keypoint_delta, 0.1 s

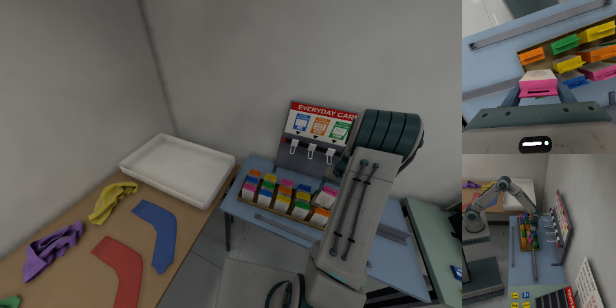R 451 643 429, -8 99 -11, -80 0 60, 65. Base. Camera 816, 0 68 74, 100 0 0

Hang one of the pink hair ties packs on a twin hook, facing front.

R507456498475501493512501518 B500500500
